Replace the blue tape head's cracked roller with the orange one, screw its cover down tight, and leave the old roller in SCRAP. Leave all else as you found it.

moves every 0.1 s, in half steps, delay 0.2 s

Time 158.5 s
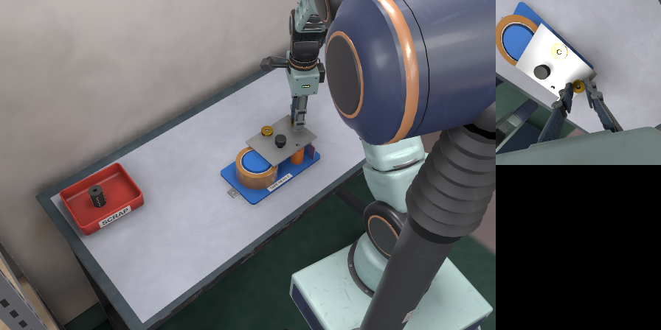C551 R530733470500600500499500600027e536602405

R497500500500586500500
R497500500500568503500
R497500500500548500510
R498500501500524500500
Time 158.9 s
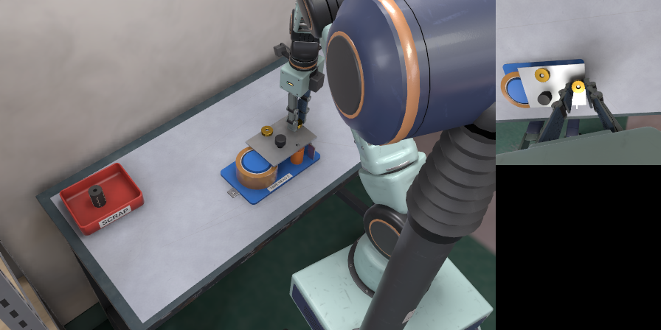C551 R530733470500600500566500575027e530604403

R500500500
hold
R502500499500492500500
R500500500500450500500
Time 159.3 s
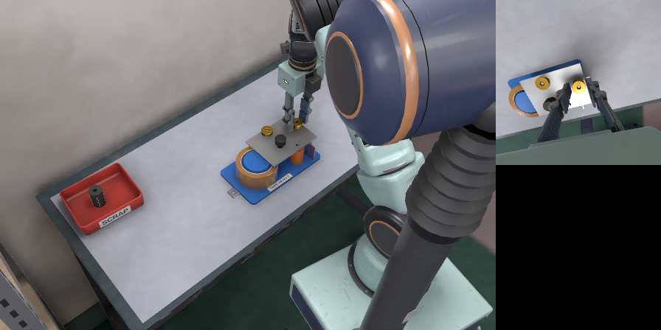C551 R530733470500600500577500564037e528605403

R500500500500406500500
R501500502500386500500
R500500500500382500500
R500500500500382500500
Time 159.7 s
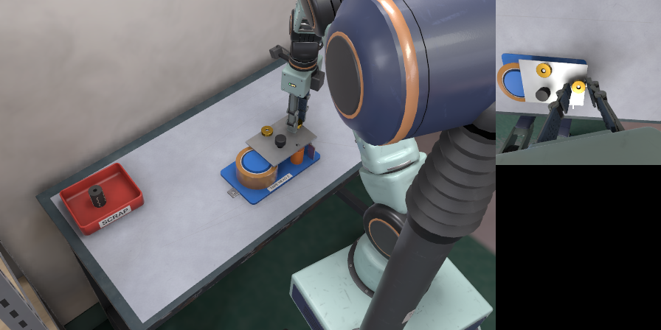C551 R530733470500600500539500592037e531604404

R500498500500380500500
R500498500500382500500
R500500500502384499500
R500502500500384500500
